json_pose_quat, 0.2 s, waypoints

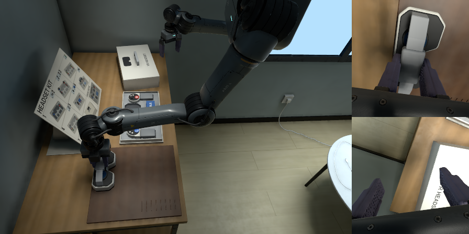R 300 -290 196, 0 0 -100, 77 64 0, 94. L 506 364 85, 0 0 -100, -98 -18 0, 34. Base. Camera 247 823 882, -1 -68 -73, -99 -7 8
{"right": {"position": [0.300, -0.290, 0.196], "rotation": [0.000, 0.422, 0.906, -0.001], "gripper": 0.094}, "left": {"position": [0.506, 0.364, 0.085], "rotation": [0.000, -0.769, 0.639, 0.000], "gripper": 0.034}, "base": [0.000, 0.000, 0.000]}

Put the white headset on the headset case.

{"left": {"position": [0.505, 0.353, 0.108], "rotation": [0.001, -0.770, 0.638, 0.000], "gripper": 0.000}}
